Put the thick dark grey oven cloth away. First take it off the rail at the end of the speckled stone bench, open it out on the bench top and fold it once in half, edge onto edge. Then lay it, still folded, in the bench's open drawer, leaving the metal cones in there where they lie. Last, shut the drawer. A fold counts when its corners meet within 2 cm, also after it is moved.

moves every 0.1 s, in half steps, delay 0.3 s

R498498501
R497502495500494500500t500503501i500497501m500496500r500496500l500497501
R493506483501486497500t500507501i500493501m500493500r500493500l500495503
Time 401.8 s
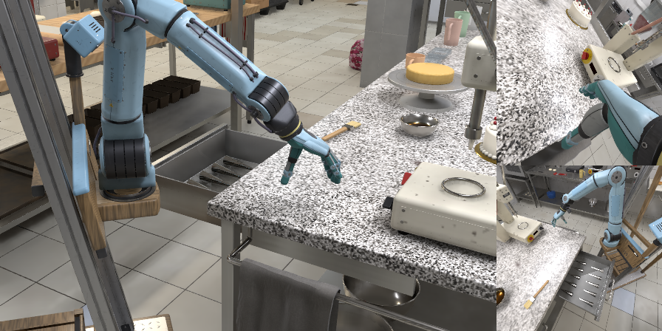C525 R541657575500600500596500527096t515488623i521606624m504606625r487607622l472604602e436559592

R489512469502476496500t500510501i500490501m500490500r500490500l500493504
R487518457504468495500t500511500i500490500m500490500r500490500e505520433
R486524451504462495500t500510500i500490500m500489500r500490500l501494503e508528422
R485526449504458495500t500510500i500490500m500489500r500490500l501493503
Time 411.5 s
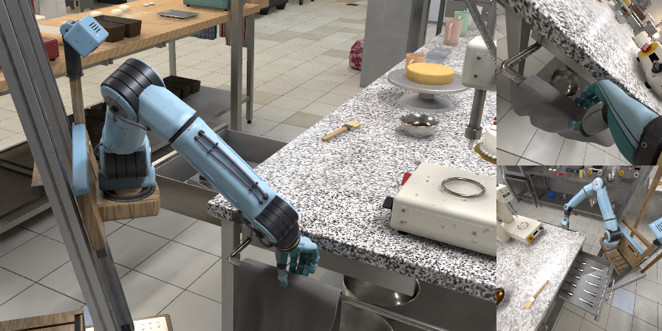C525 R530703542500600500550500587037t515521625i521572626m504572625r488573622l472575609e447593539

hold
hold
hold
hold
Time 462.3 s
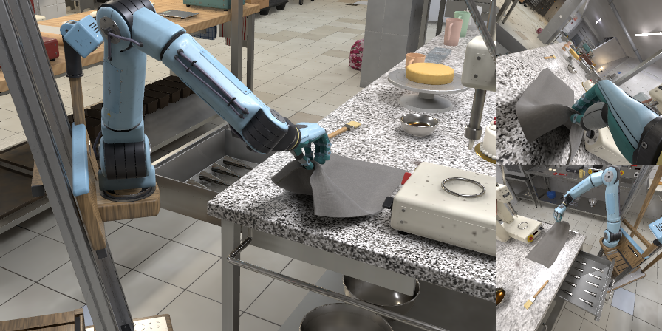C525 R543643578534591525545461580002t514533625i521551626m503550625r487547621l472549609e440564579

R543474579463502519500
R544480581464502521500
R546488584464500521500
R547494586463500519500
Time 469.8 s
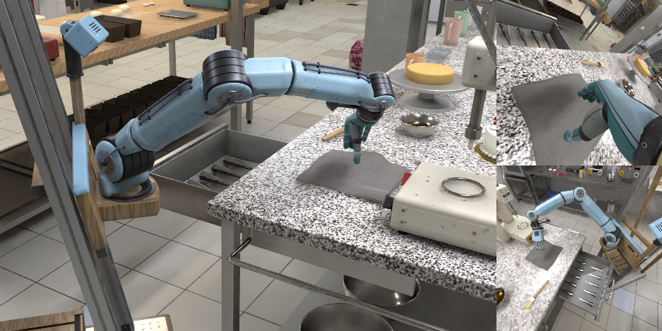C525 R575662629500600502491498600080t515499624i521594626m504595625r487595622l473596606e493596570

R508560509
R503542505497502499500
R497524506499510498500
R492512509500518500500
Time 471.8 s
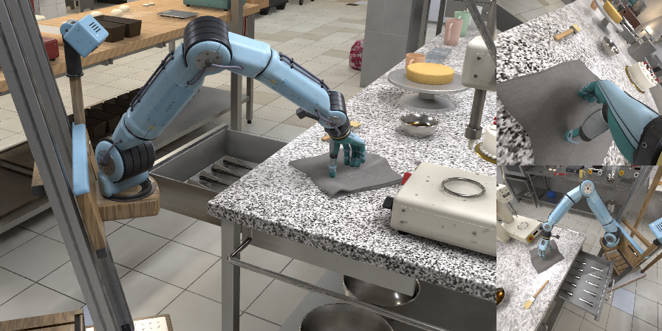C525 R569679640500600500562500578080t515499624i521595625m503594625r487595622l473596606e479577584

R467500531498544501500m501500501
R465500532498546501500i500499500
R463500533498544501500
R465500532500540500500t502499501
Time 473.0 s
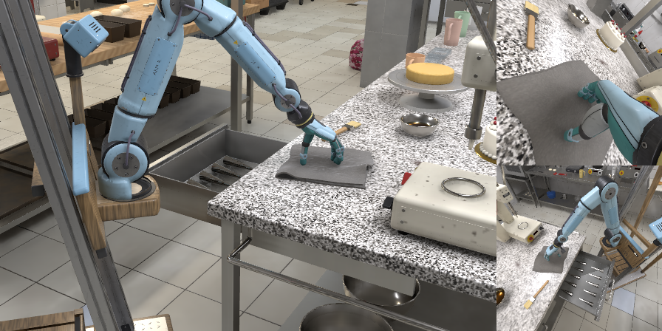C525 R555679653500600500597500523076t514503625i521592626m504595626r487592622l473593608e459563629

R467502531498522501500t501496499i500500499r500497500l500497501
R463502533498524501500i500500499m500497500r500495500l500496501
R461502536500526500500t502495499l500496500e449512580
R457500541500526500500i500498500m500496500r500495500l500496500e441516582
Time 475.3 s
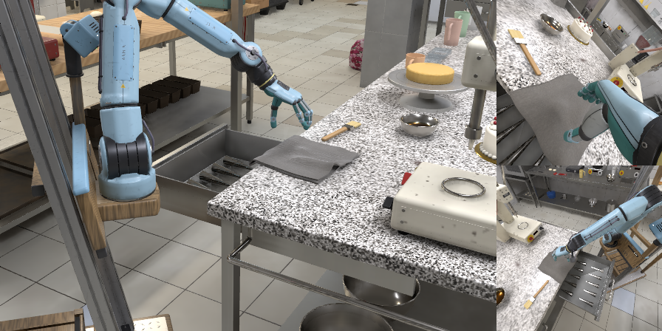C525 R535659671509600499598491485081t515499625i521594626m504595625r487595622l473592608e420564657

R516510507506496490500e504512528
R518510503506498487500e505514529
R524510498506500483500e509516532
R529510490504502479500e511518535
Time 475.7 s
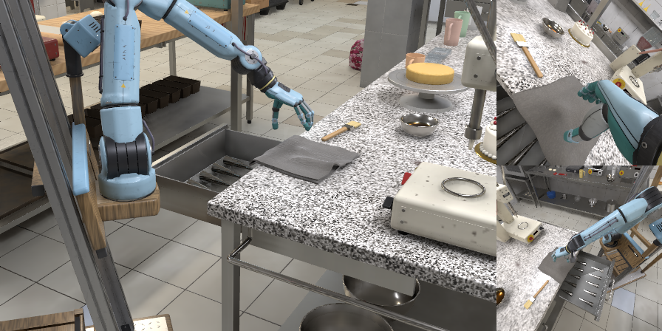C525 R537660672512599502598488487081t515499625i521594626m504595625r487595622l473592608e421566661

R533508481500504477500
R537506467496508472500
R539504452492514470500e519526545
R537502435488520468500e522530547
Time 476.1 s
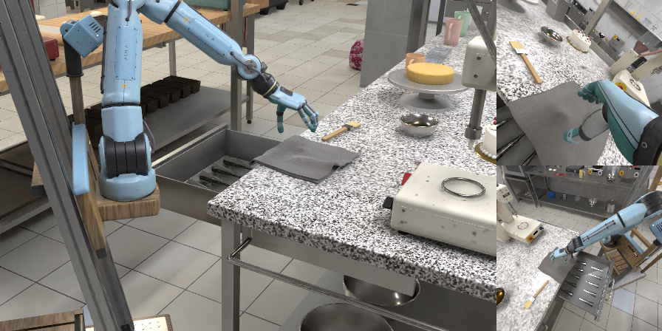C525 R542662672522597505597478486081t515499625i521594626m504595625r487595622l473592608e423569667

R535500416481526467500e527530547
R526502413476528466500e530532545
R517512453478522469500e534524531
R506522510482510473500e535512512
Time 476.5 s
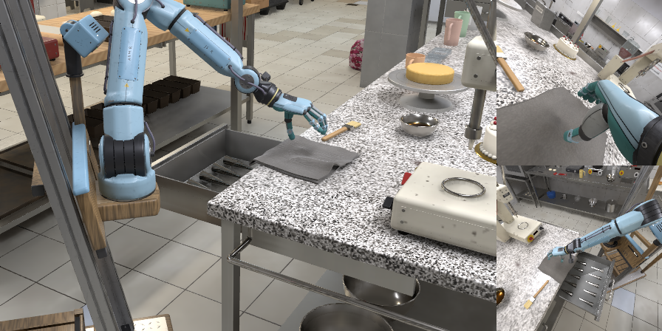C525 R550663663540592498590461480081t515499625i521594626m504595625r487595622l473592608e426573675

R493528557488502479500e532502500
R482528577495500482500e530494488
R471522579500502484500e528490480
R462514575503504485500e526486473
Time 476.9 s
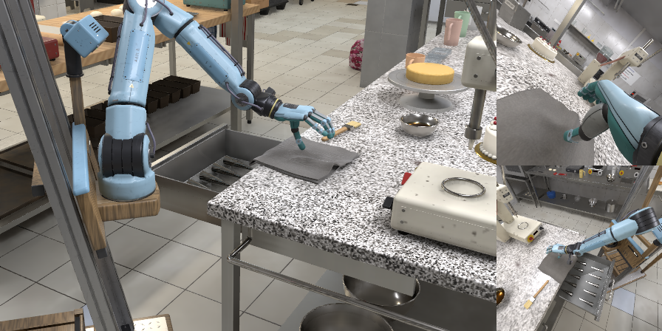C525 R553665657554582482579443477081t515499625i521594626m504595625r487595622l473592608e432576678

R454506568504506486500e524484473
R445502561503508489500e521484472
R440496553502510492500e516484472
R436492546500512493500e515486473
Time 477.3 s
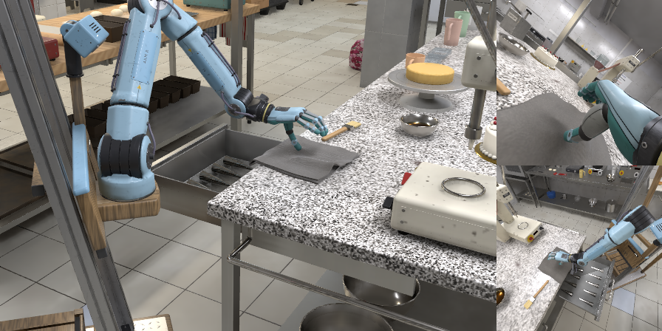C525 R549669670562576480572435476081t515499625i521594626m504595625r487595622l473592608e437574674

R432488539499512494500e512486472
R431486533498512497500e510488473
R432484525499512498500e507488475
R435482519497512499500e505488476
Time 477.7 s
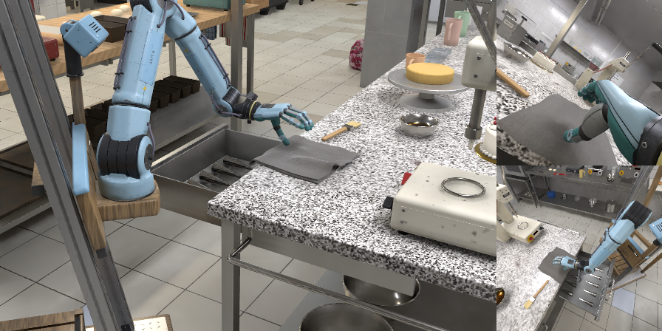C525 R539668679565573477567431471081t515499625i521594626m504595625r487595622l473592608e439571669

R439480514497512499500e504490479
R444482511496510500500e503492482
R450482510496508500500e501492486
R457484506498508501500e502494487
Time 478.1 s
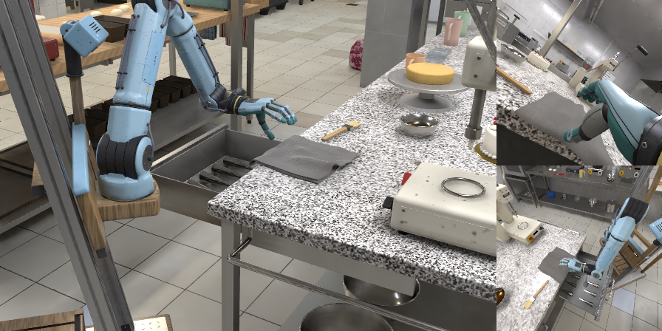C525 R527666684564571471563430467081t515499625i521594626m504595625r487595622l473592608e440569665

R465486504498506501500e500494488
R476490502e500496493
R485494502498502501500e500498496
hold
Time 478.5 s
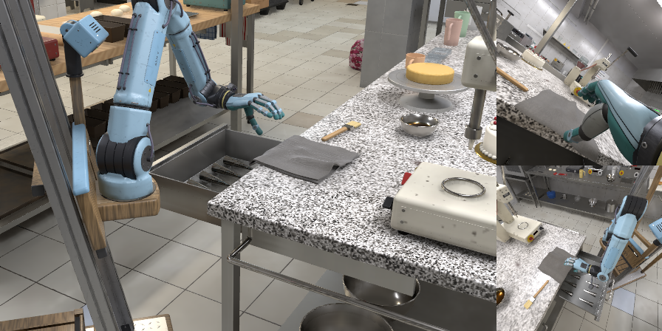C525 R519663685562571466562429465081t515499625i521594626m504595625r487595622l473592608e440568663

hold
hold
hold
hold
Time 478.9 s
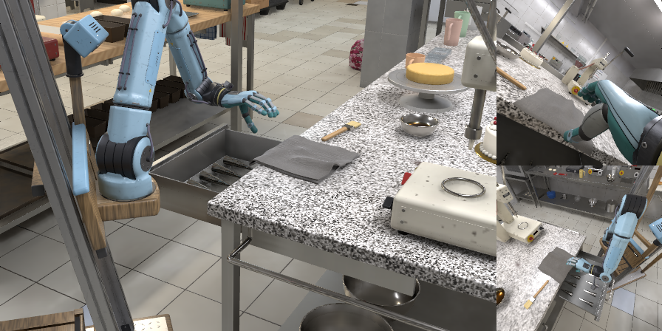C525 R516662686561571465562429465081t515499625i521594626m504595625r487595622l473592608e441568662

R499498498
R498498497
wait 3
R497532499493500488500t500501500i500499500m500498500r500499500l499497501
R497564499486500476500t500505500i500496500m500495500r500495500l499493501
R500588500481502467500t500508500i500492500m500491500r500492500l499491501
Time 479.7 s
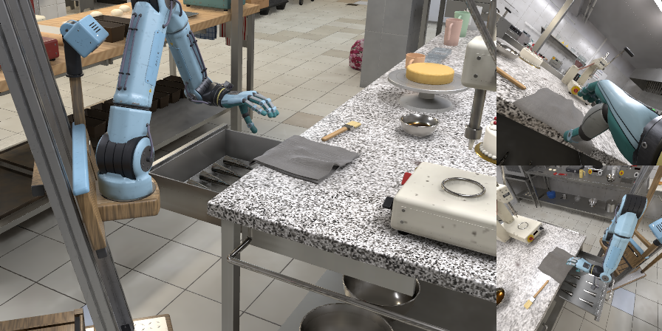C525 R516662685561571465562429465081t515499625i521594626m504595625r487595622l473592608e440568662

R502588499481504467500t500510500i500490500m500490500r500490500l499493499
R507580496484506472500t500511500i500489500m500489500r500489500
R512568493488508479500t500510500i500490500m500495500r500490500l500501499
R523546487t500503500i500496500m500495500r500495500l500499500
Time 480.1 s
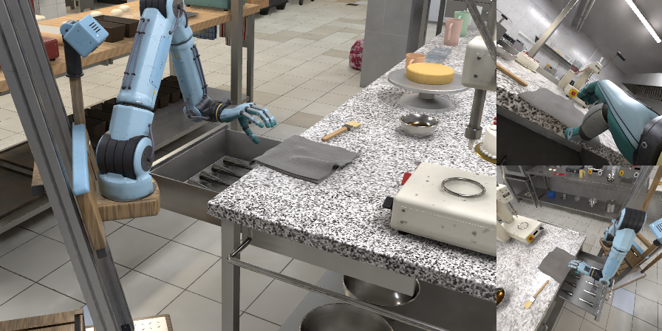C525 R517674685571556458549417472065t515507625i521586626m504586625r487587622l473580610e445581681

R530526480497504495500t500503500i500497500m500496500r500497500l500499500
R534510478499502498500t500501500i500498500m500499500
R532506479t500508499i500494499m500498499
R523508484t500502500i500499500m500499500
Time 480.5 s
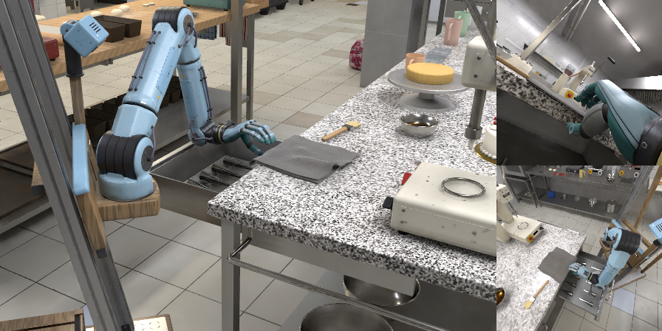C525 R520683683574547453540412475049t515515625i521578626m504578626r488578622l472579609e450593693

R513510490i500501500
R504508495
R501504497
hold
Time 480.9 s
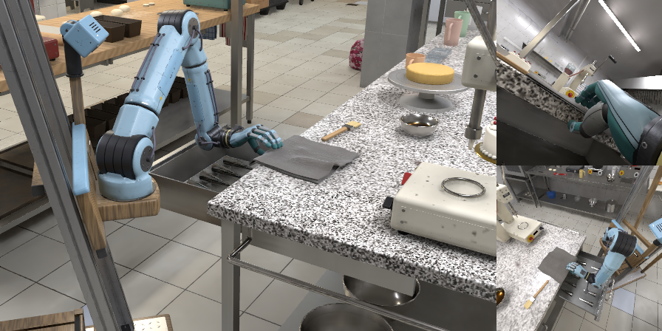C525 R525685680574547452540412475043t515518624i521575625m504577625r488577622l472579609e453595693

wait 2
Rt500504500i500496500m500496500r500496500l500496500
Rt500505500i500495500m500494500r500495500l500495500
R497498499t500505500i500495500r500495500l500495500
Rt500505500i500494500m500494500r500494500l500495500
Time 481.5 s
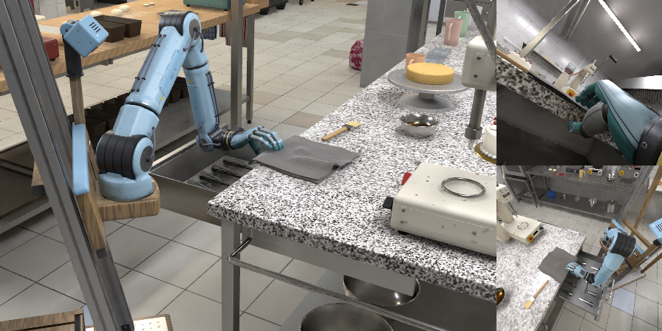C525 R525686680574547452540412475044t515518625i521576625m504577626r488577622l472578609e453596694

Rt500505500i500494500m500493500r500494500l500495500
Rt500505499i500493499m500493499r500494499l500495500
Rt500505500i500492499m500497499r500493499l500495500
Rt500504500i500496499r500493499l500495500
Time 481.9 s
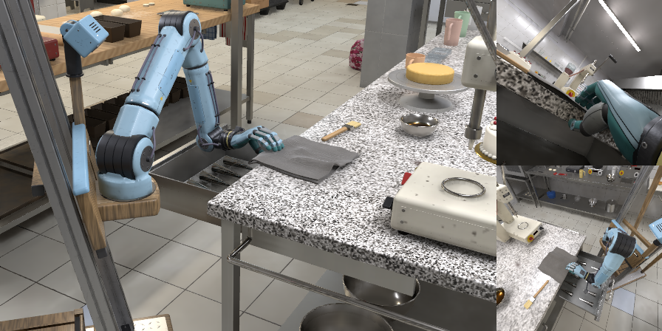C525 R525686680574547452539412475034t515524625i521573626m504573626r487572622l472571609e453595694

Rt500503500i500497499r500498499l500495500
Rt499504500l500495500
Ri500498500l500495500
Rt500504500i500498500l500494500
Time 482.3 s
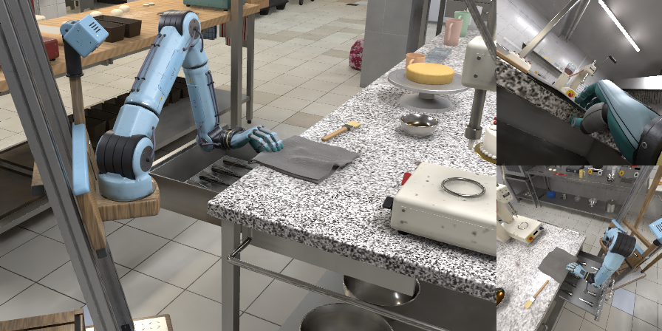C525 R525685680574547452539411475027t516530625i521572626m504572626r487570623l472565609e453595693

Rt500504500r500499500l501494500
Rt500504500l501493500
Rt500504500l501498499
Rt500504500
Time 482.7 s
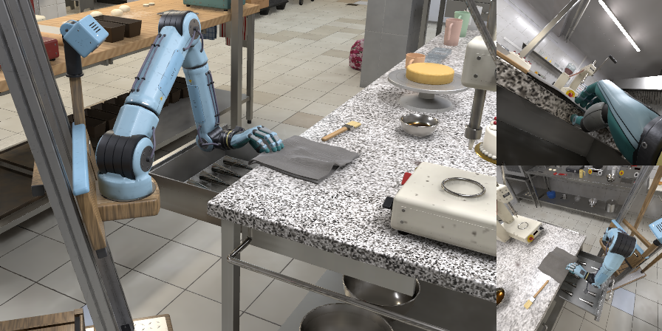C525 R525685680574547452539411475024t515534624i521572626m504572626r487570622l472560610e453595693

Rt500504500m500498499
Rt500505500
Ri500498499
Rt500507499m500498499
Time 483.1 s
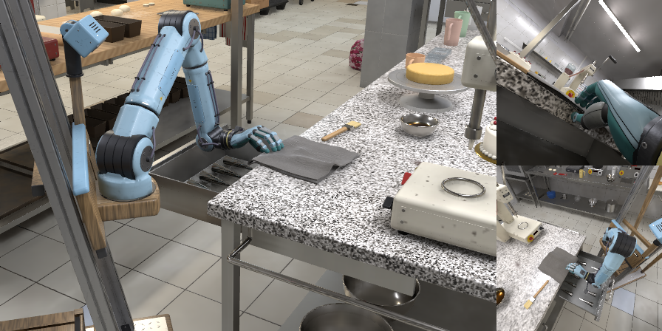C525 R525685680574547452540412475019t515538625i521573626m504572626r487570622l472560610e453595693

hold
Ri500499500m500499500
Rt500506499
Ri500499500
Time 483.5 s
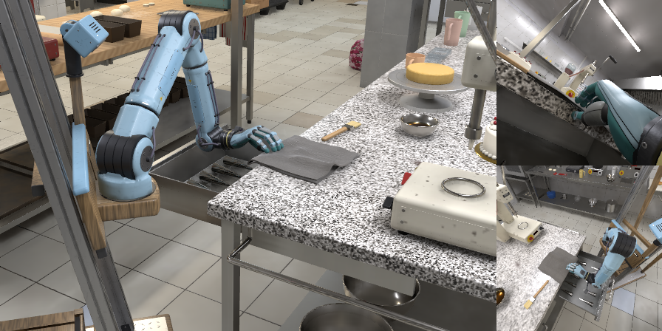C525 R525686680574547452540412475017t515541625i521573625m504573626r487571622l472560610e453595693

Rt500504499l500505500
Rt501509497i499493499m501494499r501497499l500506500
Rt502517494i499489498m501492498r501496499
Rt503524490i499485497m501490498
Rt503524490r500496499
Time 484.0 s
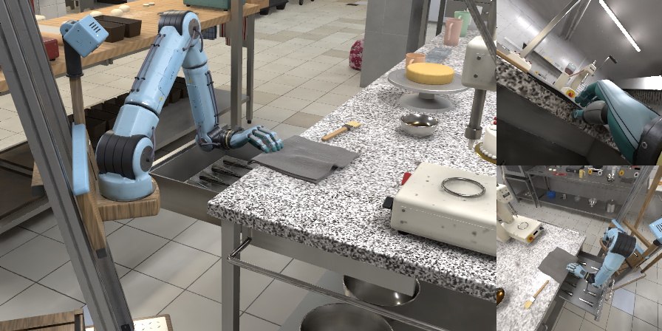C525 R525686680574547452540412475017t515542626i521574626m504573626r487571622l472563610e453595694

Rt503520491m500492498
Rr500497499
hold
R504502495
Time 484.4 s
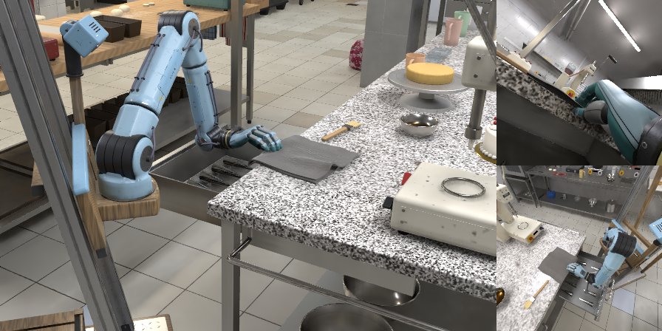C525 R524685681574547452540412475006t515550623i521571625m504571626r488569622l472566610e453595694

R504500495
R504498495
R502496496
R502494496
R502492496
R501492497
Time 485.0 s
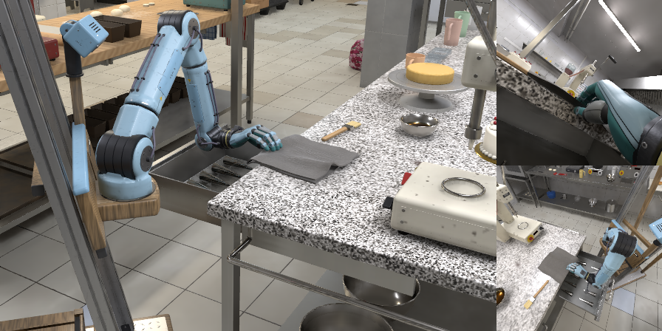C525 R524685681574547452540412475005t515551623i521571625m504570626r488568621l472566610e452595693

R501492497
R501492497
R501490497
R499490498
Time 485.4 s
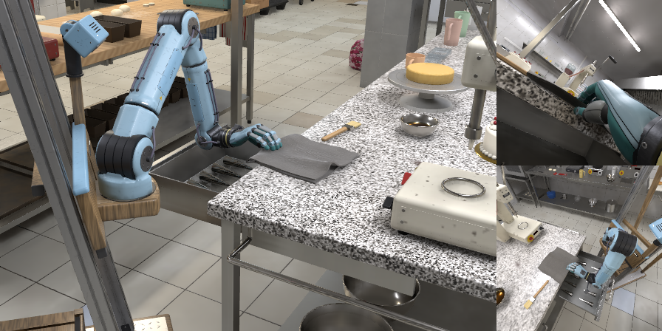C525 R524684681574547452540412475004t515550623i521570625m504568625r488567621l472566610e452594693

R499490498r500499500
R499490498
R497490499
R497492499r500499500
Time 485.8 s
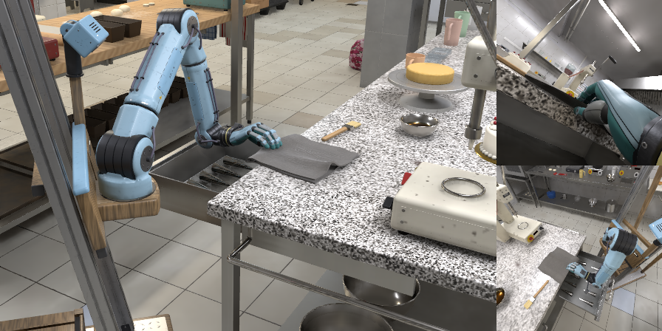C525 R524683681574547452540412475003t515551623i521569625m504569625r488567621l472566610e452593692

R497494499
R494486501
R487470505502498503500r500499500
R477450508503496505500
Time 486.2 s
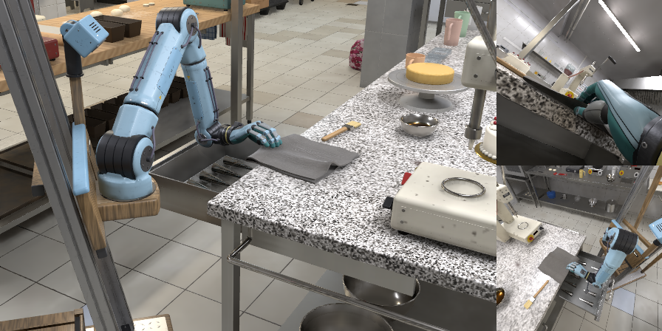C525 R524682681574547452540412475003t515551623i521569625m504569625r488566621l472566610e452592691

R469432513507494508500r500498500
R458424519508494509500
R448424525507494512500
R433436532507496512500r500498500
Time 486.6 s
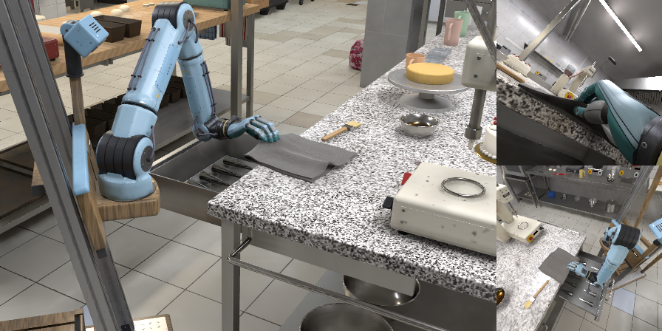C525 R521675682574550455543413474003t515551623i521569625m504569625r488566621l472566610e448585685

R417450541507498512500
R405466547508498514500
R400476550508498514500r500497499
R415502542510500517500
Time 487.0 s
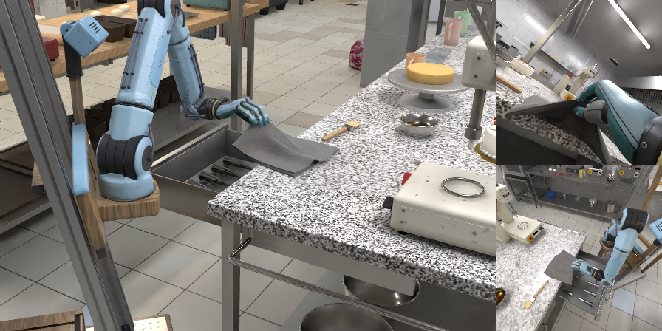C525 R510664688571557459549418471003t515550623i521569625m504569625r488565622l472566610e440574674

R446540526511500519500
R470578512514500524500
R480598509515500526500
R470600515517502530500
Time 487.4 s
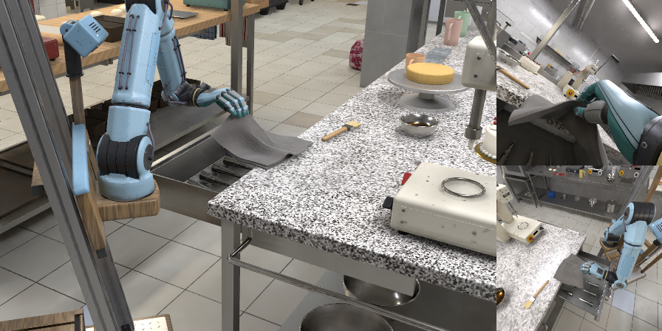C525 R496664696566566463557425467003t515550623i521569625m504568625r488563621l472566610e434572671

R450596526519500533500e501520530
R438586533520500535500
R435578535520500535500
R440570532520500535500
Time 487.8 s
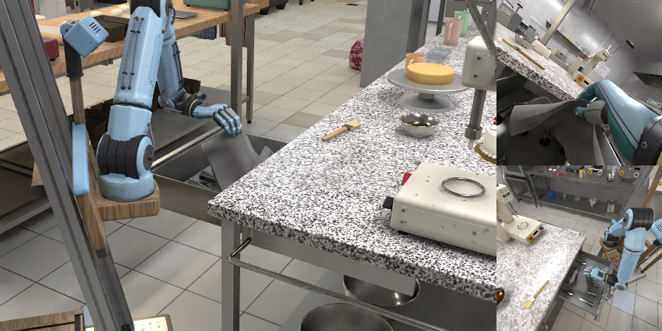C525 R490682699553579470569439461003t515550623i521568625m504568625r488563621l472566610e436576677

R447566528519500537500
R456562523521500541500
R463556519524500542500
R470546515522500538500
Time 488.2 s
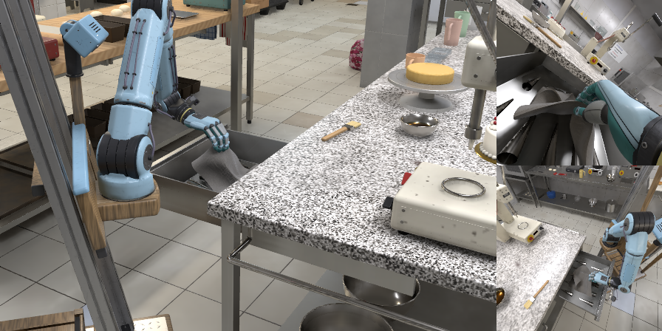C525 R479696705535591480579459455003t515550623i521568625m504567625r488563621l472566610e436577679

R476536511517500530500
R483524507512500521500
hold
R496502500
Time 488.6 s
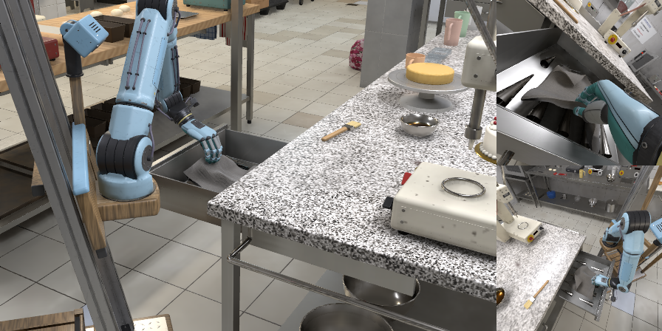C525 R472706709514599492586484451003t515550623i521568625m504567625r488563621l472566610e440577677

hold
hold
hold
hold
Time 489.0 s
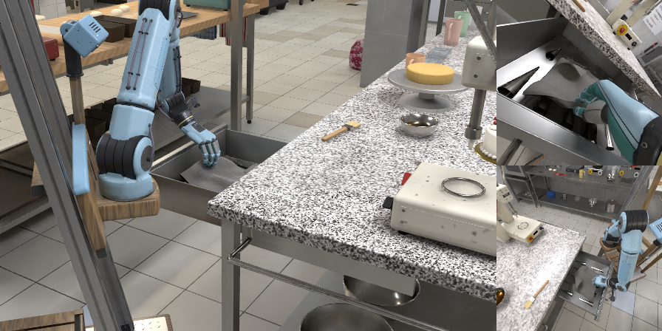C525 R471707710509599495586489450003t515550623i521568625m504567625r488563621l472566610e441576677

hold
hold
hold
Rt502515493i500491498
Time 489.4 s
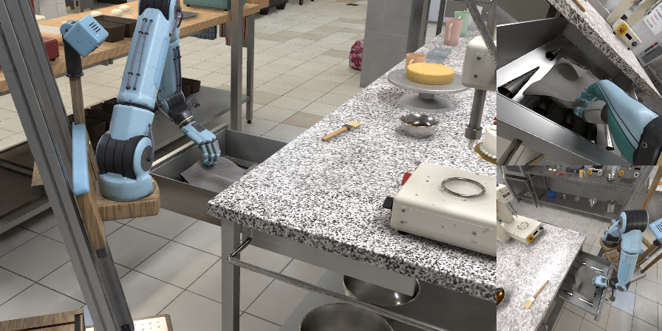C525 R471707710509599495586489450003t515550623i521568625m504567625r488563621l472566610e441576677

Rt501502498i500494499m500498500r500502500l500502500
Rt500484501i500498500m500500501r500505501l500504500
R497496499t500477501i500501501m500502501r500506501l500504500
Rt499477501
Rt499487500i500502500m500501500
Rt500496500
hold
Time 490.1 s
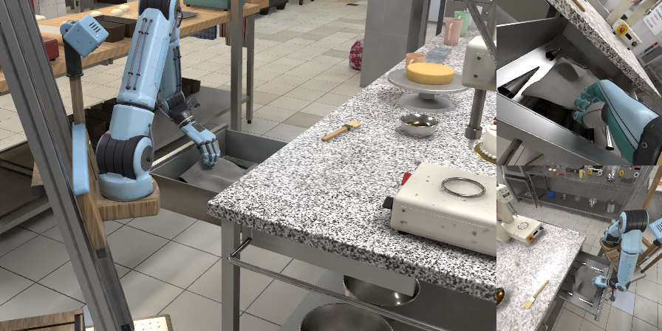C525 R471707710509599495586489450020t516533624i521567625m504568625r488568622l472570610e441576676

hold
hold
R500496500
hold
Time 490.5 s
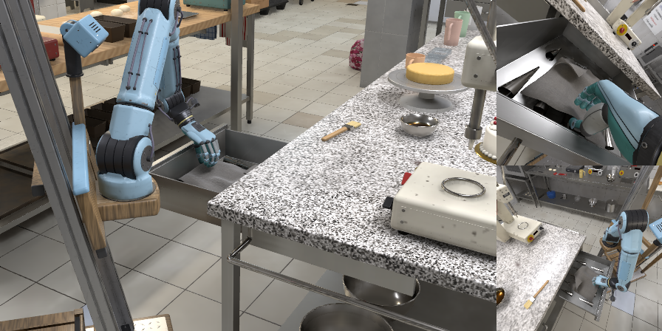C525 R471707710509599495586489450029t515525624i521568625m504568625r488569622l472570610e441576676

R499492498
R497482499
R497470499
R497456499500498500500
R502452496499494498500
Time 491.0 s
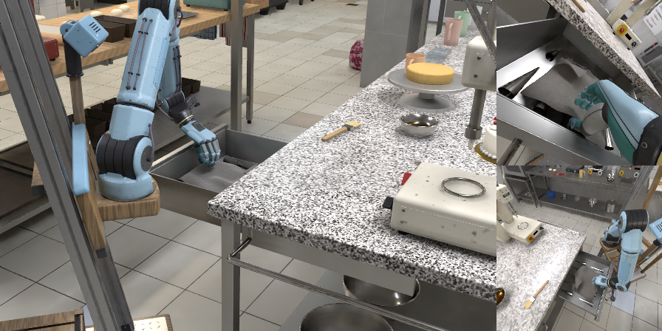C525 R471706710509599495586489450029t515525624i521568625m504568625r488569622l472570610e441576676

R512456493498486492500
R521466488497476486500
R530476485495470482500
R536482482494464481500
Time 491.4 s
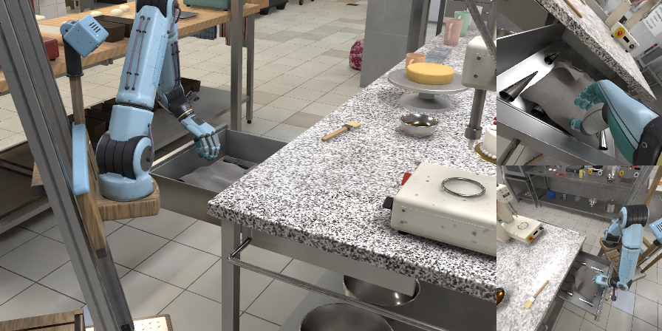C525 R471699709510599495587489452029t515525624i521568625m504568625r488569622l472570610e440572670

R537484481494464481500
R536486482495464482500
R530490483496470484500
R521492488496478489500
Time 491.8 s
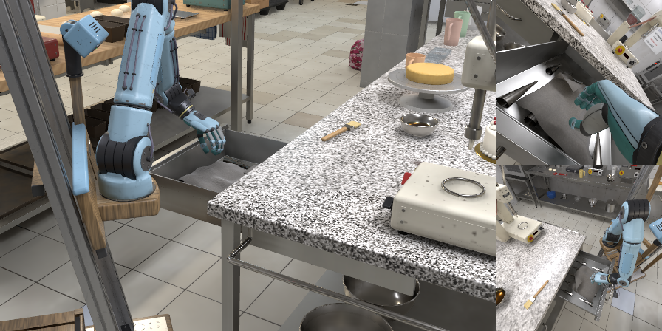C525 R477695707521598494593478470029t515525624i521568625m504568625r488569622l472570610e438569666

hold
hold
hold
hold
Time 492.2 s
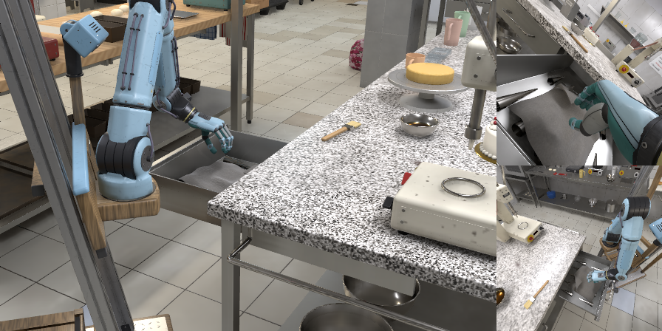C525 R483694705530595496594470486029t515525624i521568625m504568625r488569622l472570610e438568664

R507512496501496497500t500503500i500498500m500497500r500497500l500497500e497508515
R518528492501494495500t500506500i500496500m500495500r500495500l500494500
R528546489500488493500i500496500m500495500r500495500
R537556488499486491500t500505500i500496500m500495500r500495500l500494500
R539560487499488491500t500504500i500496500m500495500r500495500l500494500
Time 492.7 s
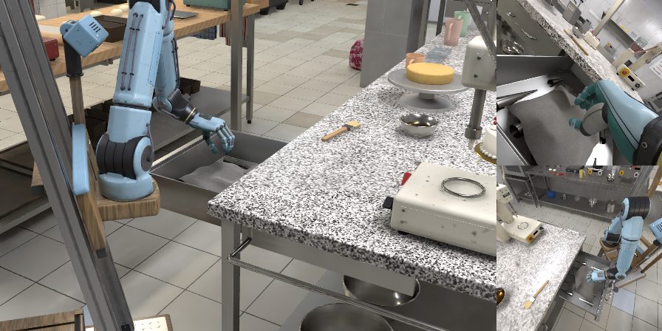C525 R484695704531595496594469488026t515526624i521567625m504567625r488567622l472569610e438569667

R540556489500490493500t500504500i500496500m500495500r500495500l500494500
R541548491500494496500t500504500i500496500m500495500r500494500l500494500
R543542494t500504500i500495500m500495500r500494500l500494500
R544534496t500505500i500495500m500494500r500494500l500495499
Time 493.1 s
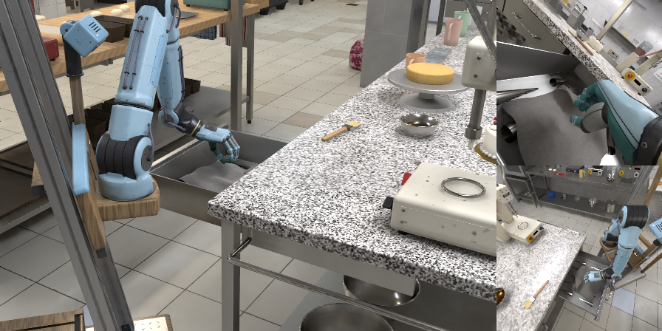C525 R490704702536593498593464495013t515533624i521562625m504560626r488560622l472561610e442576676

R544524496t500505500i500495500m500494500r500495500
R545512495t500505500i500495500m500495500r500496500l500497500
R547502494t499505500i500495500m500494500r500495500l500496500
R547494494t499505500i500495500l500496500
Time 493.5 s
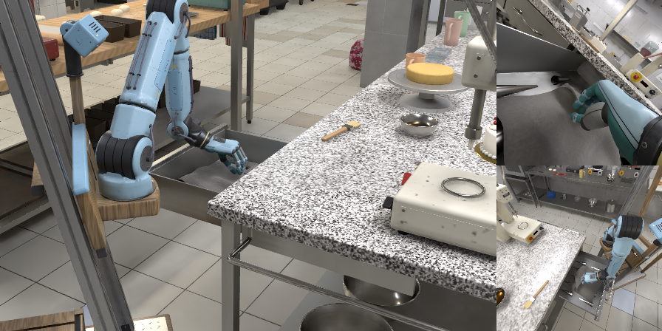C525 R498712702537593499593463497002t515538625i521556625m504553626r488553622l472554609e448582682

R546490496t500506500i500494499
R546486496t500505499i500497499m500498499
R547486498t501511496i499493498m501496498
R547488498t502521492i499488495m501494496
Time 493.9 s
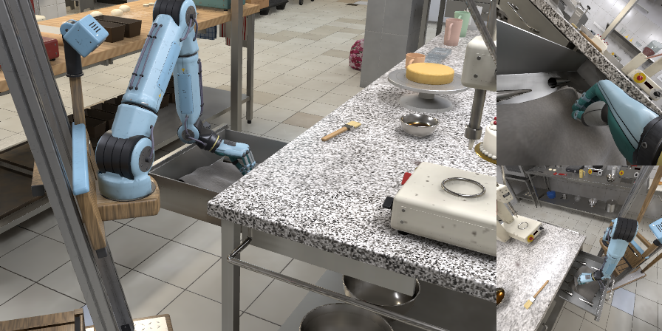C525 R506713701537593499593463497000t515541625i521552626m504548626r488548622l472550609e453582681

R549492497t503527489i499486494m501493496
R545492497
R537486497
R516468500t502518492i494491496
